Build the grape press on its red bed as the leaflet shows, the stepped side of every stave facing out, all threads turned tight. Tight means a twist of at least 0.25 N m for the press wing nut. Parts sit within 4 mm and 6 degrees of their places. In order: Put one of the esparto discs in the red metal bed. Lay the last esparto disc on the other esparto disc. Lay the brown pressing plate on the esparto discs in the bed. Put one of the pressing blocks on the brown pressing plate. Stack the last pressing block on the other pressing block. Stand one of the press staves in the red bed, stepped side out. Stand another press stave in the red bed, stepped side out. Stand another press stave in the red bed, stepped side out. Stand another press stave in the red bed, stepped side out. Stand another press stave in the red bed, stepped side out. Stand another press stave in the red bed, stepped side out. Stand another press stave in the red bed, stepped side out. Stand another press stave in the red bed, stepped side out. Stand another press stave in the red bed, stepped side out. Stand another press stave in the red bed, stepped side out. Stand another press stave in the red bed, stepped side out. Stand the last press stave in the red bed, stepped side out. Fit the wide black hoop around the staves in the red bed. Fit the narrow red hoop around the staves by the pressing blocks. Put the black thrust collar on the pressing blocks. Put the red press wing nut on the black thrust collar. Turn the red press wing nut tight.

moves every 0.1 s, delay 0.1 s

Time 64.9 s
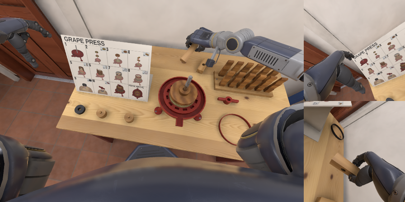C565 R553619380505586550417475550025t516527624i524567625m506565625r490543556l478541551e620561283 L408582338503599517487517402096t515513623i523394624m506394625r490460566l479461560e381588251 E495565

R484457486521482499500e502547473
R485458487520483505500
R486457487520482510500
R486456488521480513500
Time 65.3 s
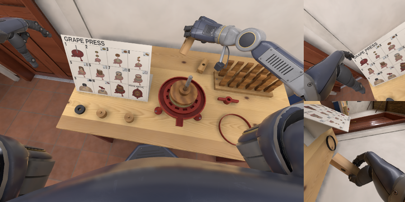C565 R546599375489565575407466516025t516527624i524567625m506565625r490543556l478541551e620578271 L408582338503599517487517402096t515513623i523394624m506394625r490460566l479461560e381588251 E495565

R486456488521480514500e469550501
R485457488520480514500e472534510
R485457489520480514500t500524492e474523518
R485457490520481515500e476515524
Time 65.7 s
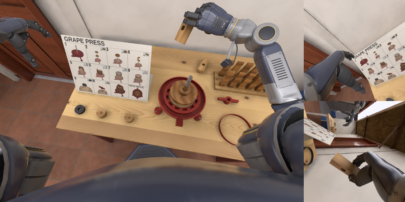C565 R538578370455534583417450476025t516527624i524567625m506565625r490543556l478541551e608600270 L408582338503599517487517402096t515513623i523394624m506394625r490460566l479461560e381588251 E495565

R487463491517483513500e481507525
R490472493513487509500e483504522
R494483496508493506500e488503515
Re494502506
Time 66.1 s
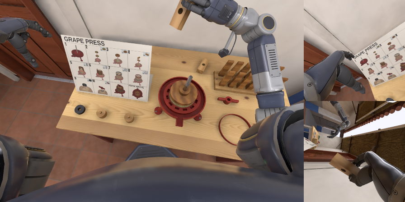C565 R532561366432503573437447443024t515527624i524566625m506565626r490543556l478541551e600604279 L408582338503599517487517402096t515513623i523394624m506394625r490460566l479461560e381588251 E495565

R500499498
R500499498500500500500
hold
hold
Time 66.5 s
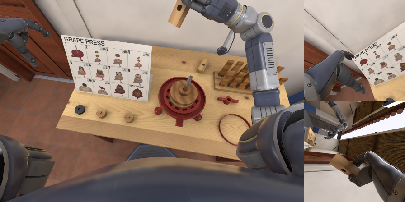C565 R531559366430500572439447441024t515527624i524566625m506565626r490543556l478541551e598605281 L408582338503599517487517402096t515513623i523394624m506394625r490460566l479461560e381588251 E495565

hold
R501500499
L505498499500499498500t500498501i500504502m500501501
L518496501500496494500t500494502i500506503m500504501r500500499l500500499
L531493503500493490500t499495501i500508501m500505500r500500499l499500500
L541491504500491486500t499494501i500504500r500501500l500500501
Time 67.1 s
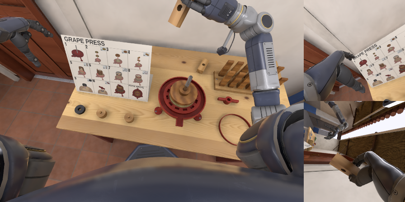C565 R531559366430500572439447441024t515527624i524566625m506565626r490543556l478541551e599605281 L412581338506598517491518402096t516511624i523397625m506395626r490460566l479461559e382589252 E495565

L546490505500490484500t500495500i500503499m500508499r500500501l500500501e504498524
L548490505500490483500t500495500i500504500m500505500l501500500e505497526
L548490504500489483500t500490500i500511500m500510500e508497529
L548490504499489483500t500490500i500505500m500505500e511498531
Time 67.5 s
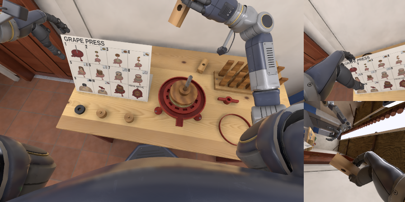C565 R531559366430500572439447441024t515527624i524566625m506565626r490543556l478541551e598605281 L432577340526595519509517402084t515503624i523404625m506403625r490460566l479461560e383588262 E495565

L548491504499490483500t500491500i500508500m500510500e513497532
L549491504500490483500t500496500m500510500e515498533
L549491504501489483500t500496500m500505500e519499534
L548491504504489484500t500497500i500504500m500504500e522501532
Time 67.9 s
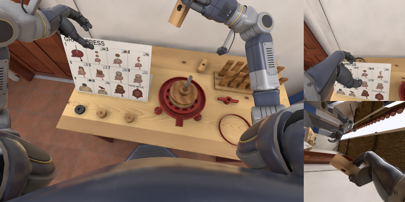C565 R531559366430500572439447441024t515527624i524566625m506565626r490543556l478541551e598605281 L454573343546586524528511405063t515492625i523415626m506415625r490460566l479461560e389587276 E495565

L548491503506489485500t500497500e526503532
L549491503507489484500i500501500r500500499e530503532
L549491503507489484500i500501500e534502532
L549492503507489485500t500497500i500502500m500502500e539501532
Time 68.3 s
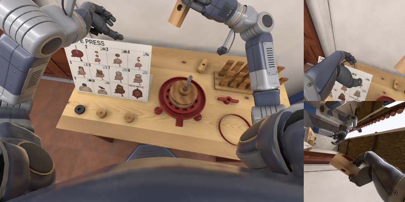C565 R531559366430500572439447441024t515527624i524566625m506565626r490543556l478541551e598605281 L476568345560570538546509412056t515489625i523418626m506418625r490460566l479461560e400587291 E495565

L549492503507490485500t500499500i500501500m501500500e544500530
L549492503507490484500e547499526
L548493504507490485500m500499500e548499522
L546496508506491488500e546499517
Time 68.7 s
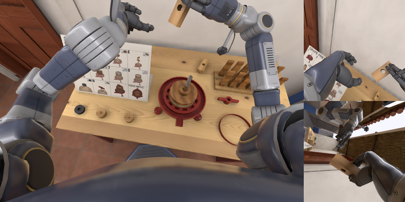C565 R531559366430500572439447441024t515527624i524566625m506565626r490543556l478541551e598605280 L498564347567551554561504421054t515488625i523419626m507419625r490460566l479461560e419587304 E495565

L539501512505493491500e536499511
L528506515
L517507514501499498500
L506504507
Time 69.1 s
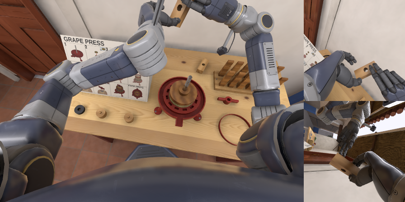C565 R531559366430500572439447441024t515527624i524566625m506565626r490543556l478541551e598605280 L516564353566538564569501428054t515488625i523419626m506418625r490460566l479461560e435586309 E495565

hold
hold
hold
hold
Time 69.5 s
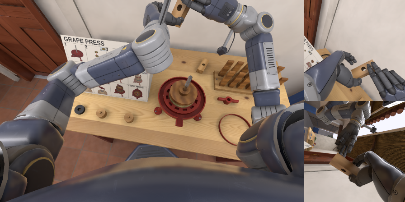C565 R531559366430500572439447441024t515527624i524566625m506565626r490543556l478541551e598605280 L518565355567537565570500428054t515488625i523419626m506418625r490460566l479461560e437587309 E495565

hold
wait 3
L498499498
L497499498
hold
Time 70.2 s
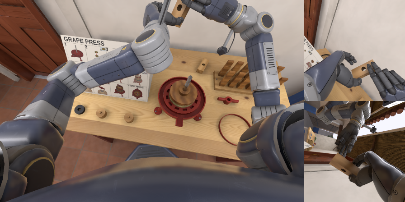C565 R531559366430500572439447441024t515527624i524566625m506565626r490543556l478541551e598605280 L518565355567537564569500428054t515488625i523419626m506418625r490460566l479461560e437587309 E495565

hold
L505503505
L511507511
Rt502524492i498489497 L513507512
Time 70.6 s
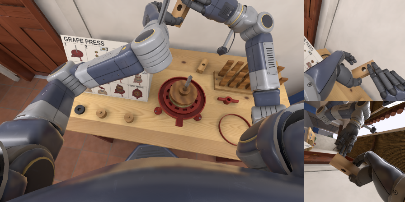C565 R531559366430500572439447441024t515527624i524566625m506565626r490543556l478541551e598605281 L518566356567537564569500428054t515488625i523419626m506418625r490460566l479461560e437587309 E495565

L511506510
L506503504
hold
hold
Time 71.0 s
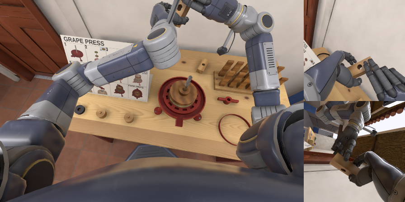C565 R531559366430500572439447441024t515527624i523566625m506565626r490543556l478541551e598605280 L523569361567538564569500428054t515488625i523419626m506418625r490460566l479461560e440587309 E495565

L498500499t500496500i500504500m500504500
Lt500495500i500505500m500505500
Li500505500m500505500
Lt500496500i500505500m500505500
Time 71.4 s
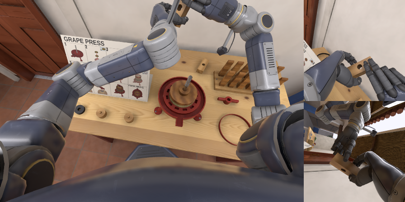C565 R531559366430500572439447441024t515527624i523566625m506565626r490543556l478541551e598605280 L523569361567537564569500428048t515485625i523422626m506422625r490460566l479461560e440588309 E495565

Lt500496500i500506500m500505500
Lt500496500i500505500m500505500
Lt500496500i500506500m500505500
Lt500495500i500501500m500505500
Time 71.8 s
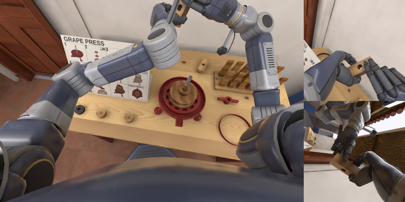C565 R531559366430500572439447441024t515527624i523566625m506565626r490543556l478541551e598605280 L523569361567537564569500428037t515480625i523429626m506428625r490460566l479461560e440588309 E495565

Lt500499500i500502500m500501500
Lt500488497i500506498m500504498r500500499l500500499
Lt501478494i499512497m500510496r500500497l500500497
Lt502471491i498515496m500513495
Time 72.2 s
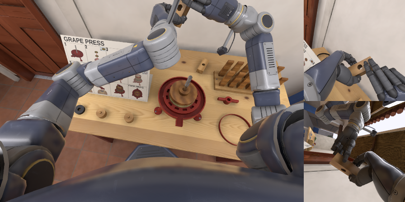C565 R531559366430500572439447441024t515527624i523566625m506565626r490543556l478541551e598605280 L523569361567537564569500428035t515479625i524430626m506430625r490460565l479461559e440588309 E495565

Li498515496r500500497l501500497
Lt503472491i498516495m499514495r500500497
Ll501499498
Lr500500497l500499498
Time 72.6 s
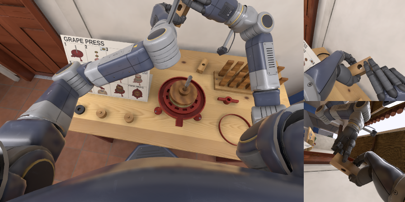C565 R531559366430500572439447441024t515527624i523566625m506565625r490543556l478541551e598605280 L523569361567537564569500428032t515477624i523430625m507430625r490460562l479461556e440588309 E495565

hold
Rt501518495i499492498m500489496 Li499516496r500499497l500500498
Rt500506499i500497500m500496499
Rt500499500i500501500m500501500 Ll500499498
Rt500498500i500502500m500502500
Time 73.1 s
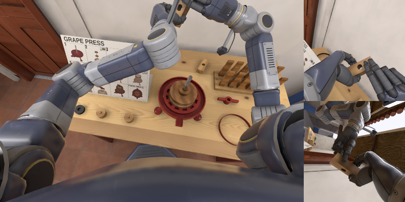C565 R531559366430500572439447441026t515525624i523567625m506566626r490543556l478541551e598605280 L523569361567538564569500428032t515478624i524431626m506430625r490459558l479460553e440588309 E495565

Rt500497500i500503500m500503500 Lr499499499
Rt500496500i500504500m500504500
Rt500492500i500508500m500510500r500498504l500500503
Rr500499504l500499503 Lr500498499l500499499
Rt500496500m500505499r500498507l501498506
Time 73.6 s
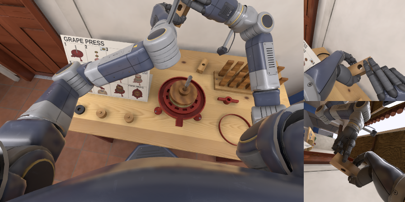C565 R531559366430500572439447441038t515520624i523573625m506572626r490542557l478541552e598605280 L523569361567538564569500428032t515478624i524431626m506430625r490459557l478459551e440588309 E495565

Ri501501500r500499504l500499503
R500499497r500501503l500500503
R509499488r500500502l500500502
R519500478499500499500r500499503
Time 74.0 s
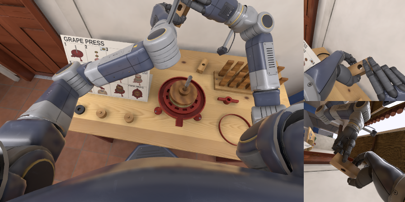C565 R531559366430500572439447441046t515516624i524577625m506577625r490541563l478540557e598605280 L523569361567538564569500428032t515478624i524431626m506430625r490457556l478458551e440588309 E495565

R526501473496504497500l501500501e510505471
R528502474492509495500l501500501e514502464
R524504482486514493500e517496465
R517507491482518491500e521487469 L499498498500501501500e498495502
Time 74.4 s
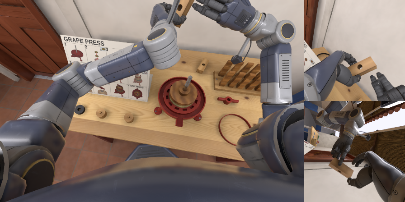C565 R542560356436507576433446449046t515516624i524577625m506577625r490540566l479540559e602607268 L523569361567537564569500428032t515478624i524431626m506430625r490457556l478458551e440588309 E495565

R514508496480520490500e526476472 L499492495498503503500
R514507496480520490500e531465475 L500488491497506506500
R514507496480520490500e534453477 L504499484493512511500
R514507496480520490500e534440481 L506512477490518516500
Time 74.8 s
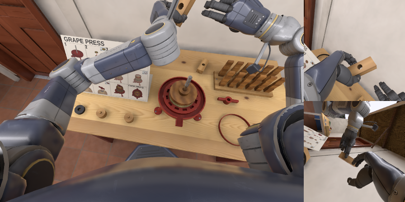C565 R551565354463539584416447487046t515516624i524577625m506577625r490540566l479540559e613597254 L523567359568543560566502425032t515478624i524431626m506430625r490457556l478458551e440584311 E495565

R514507497480520490500e530428486 L507518474489521518500
R513508497480520492500e522424491 L508519474489521519500
R514508498480520500500e512438494 L508520474490520519500
R516509499481520508500e505456494 L509521474492520520500
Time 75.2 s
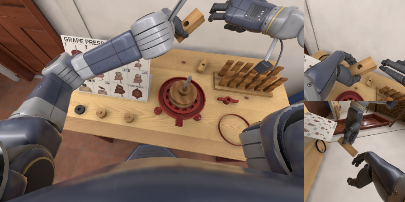C565 R559570353495567574412462528046t515516624i524577625m506577625r490540566l479540559e625568248 L527575347566568531540503408032t515478624i524431626m506430625r490457556l478458551e436581312 E495565

R518508499481521512500e501465495 L510520473495520521500e503493504
R518508498481521513500e500469498 L510520472497521522500e510488505
R517509498481521512500e499473501 L510521472498521522500e512485506
R517510499481520512500e498476504 L510521474498519521500
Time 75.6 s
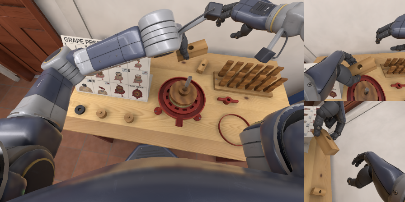C565 R567575352503586552433464564046t515516624i524577625m506577625r490540566l479540559e627551245 L531586335546588507509503400032t515478624i524431626m506430625r490457556l478458551e439576314 E495565

R517509500482520512500 L508520478499516517500
R516508499483519510500 L505519484499512512500
R513506499486515508500 L502512491499506506500t504472491
R509504499490511506500
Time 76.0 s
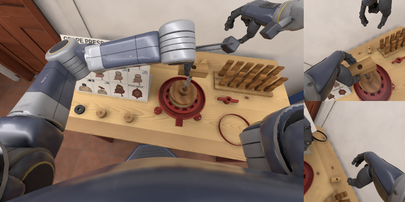C565 R575580351499597526462476589046t515516624i524577625m506577625r490540566l479540559e625541247 L533595325522598497484500401032t515478624i524431626m506430625r490457556l478458551e445572315 E495565

R504502499495506503500
hold
hold
hold
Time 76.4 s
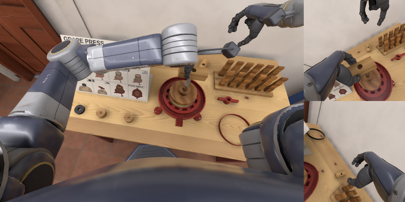C565 R577581350495598517473482595046t515516624i524577625m506577625r490540566l479540559e625539248 L534596325520598496483500402032t516478624i524431626m506431625r490457556l478458551e445572315 E495565

hold
hold
R498499498
hold
R498499498
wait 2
L498503499501501498500
L498507500501502496500
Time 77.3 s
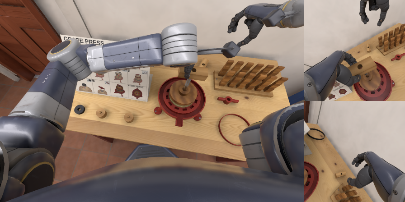C565 R577581350495598517472482594046t515516624i524577625m506577625r490540566l479540559e625539248 L534596325520598496483500402032t516478624i524431626m506431625r490457556l478458551e445572315 E495565

L498511499501502496500
L498516499
L499523499e494510496
L499530499
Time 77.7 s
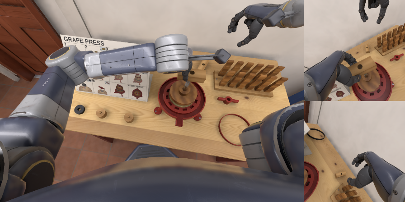C565 R577581350495598517472482594046t515516624i524577625m506577625r490540566l479540559e625539248 L533601325525597497480502402032t516478624i524431626m506431625r490457556l478458551e442577314 E495565

L499537499
L499541499e493521490
L499534499e495515492
L499522498e497510495
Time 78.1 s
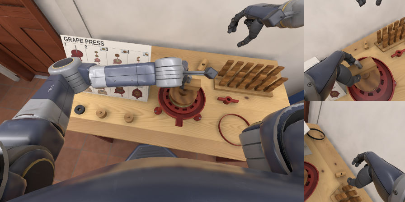C565 R577581350495598517472482594046t515516624i524577625m506577625r490540566l479540559e625539248 L533617325524597496480501402032t516478624i524431626m506431625r490457556l478458551e439585310 E495565

L499511498
Lt502472491i497517495
hold
hold
